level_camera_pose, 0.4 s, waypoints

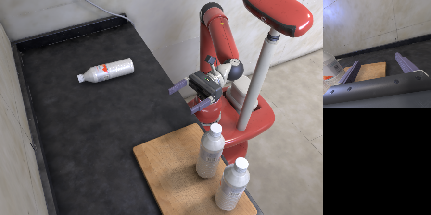R 64 700 609, -80 4 -59, -59 7 80, 100. Camera 1635, 0 77 64, 100 0 0
R516675402420504441441507580100

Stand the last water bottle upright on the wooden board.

R491677429424546453451507587100
